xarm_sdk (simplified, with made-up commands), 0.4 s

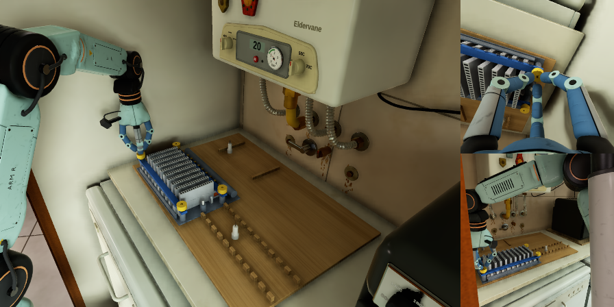R 371 297 89, 1 -3 -100, 24 97 -3, 13, tips 0 -14 146, 12 7 145, -13 7 146. Base. Camera 119 -526 580, 50 69 -53, 82 -58 1
arm.set_servo_cartesian([370.6, 297.3, 89.4, -178.3, 0.9, 166.1])
arm.set_gripper_position(77)
arm.move_thumb(0.0, -14.0, 146.0)
arm.move_index(12.5, 7.3, 145.3)
arm.move_middle(-12.9, 7.4, 145.6)
base.move(0.0, 0.0, 0.0)

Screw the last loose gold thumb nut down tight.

arm.set_servo_cartesian([370.5, 297.5, 89.4, -178.4, -0.8, 214.3])
arm.set_gripper_position(21)
arm.move_thumb(0.0, -9.7, 145.0)
arm.move_index(8.4, 5.0, 144.6)
arm.move_middle(-7.2, 4.0, 144.9)
